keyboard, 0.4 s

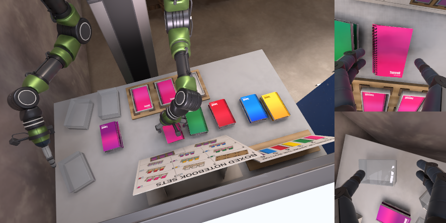R -509 720 154, -19 91 -37, -61 19 77, 102, tips 0 -60 146, 12 59 147, -12 59 146. L -28 826 288, 0 100 0, -95 0 -31, 98, tips 0 58 145, 12 -56 147, -12 -57 147. Base. Camera 881, -5 91 40, 100 6 0

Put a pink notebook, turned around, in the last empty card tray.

L> a1 f21 w2
